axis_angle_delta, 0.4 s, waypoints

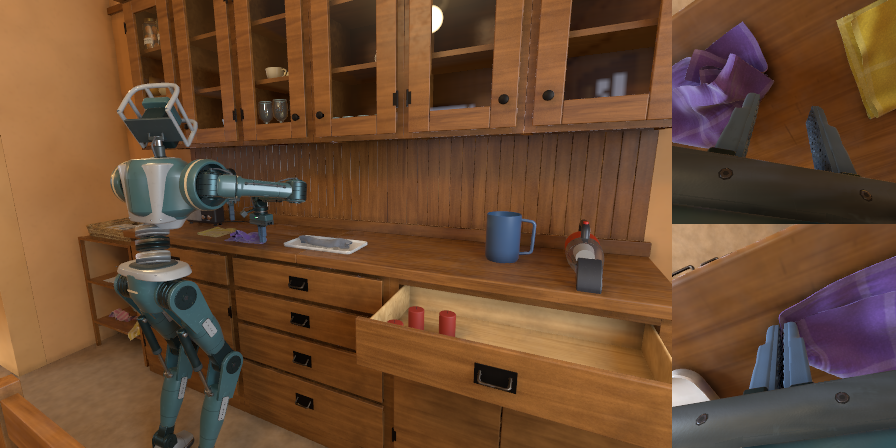R 403 -131 208, 0 0 -100, 12 99 0, 3. L 448 102 290, 0 0 -100, 62 78 0, 44. Base. Camera -829 -1259 599, 84 50 -20, 51 -86 -3

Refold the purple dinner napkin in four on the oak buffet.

right position: 0.0 -0.5 0.0; rotation: 0.00 0.00 1.00 0.5; gripper: 0.3
left position: -0.1 -0.4 0.0; rotation: 0.00 0.00 1.00 17.0; gripper: 4.5
base: 0.0 0.0 0.0
